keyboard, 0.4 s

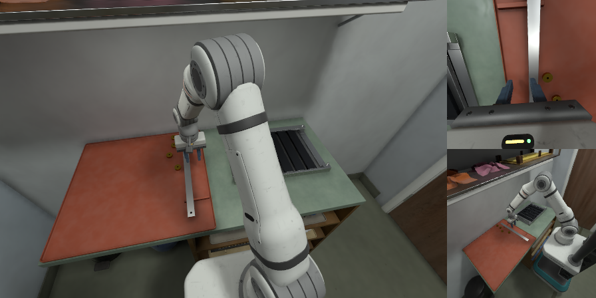R -125 624 535, 0 100 0, -97 0 -22, 37. Base. Camera 1519, 0 73 69, 100 0 0

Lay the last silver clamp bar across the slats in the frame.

> a16 f2 s10 e1
